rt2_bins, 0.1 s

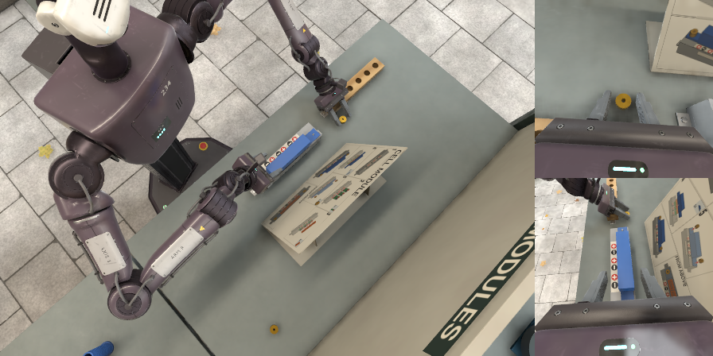R 384 76 987, 22 69 -69, 95 -31 0, 56. L 510 392 838, 74 -24 -63, -31 -95 0, 41. Base. Camera 520 -192 1976, -12 22 -97, 88 48 0

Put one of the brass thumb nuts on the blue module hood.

0 128 128 128 128 128 128 126 128 128 128 128 128 128 251 128 128 128
